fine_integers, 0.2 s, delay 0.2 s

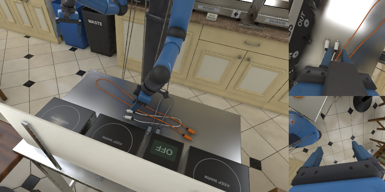R 354 -307 184, 20 -6 -98, 81 -56 20, 94. L 473 224 58, 17 -38 -91, -92 -40 0, 32. Base. Camera 916 510 680, -60 -33 -73, -54 84 7
35382,-30651,18353,26338,13954,2244,9400,47349,22420,5756,23893,-15688,5245,3217,0,0,0

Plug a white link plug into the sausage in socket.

35386,-30662,18349,26331,13955,2234,9400,47718,21603,3470,23815,-15787,5224,2917,1,-10,-2
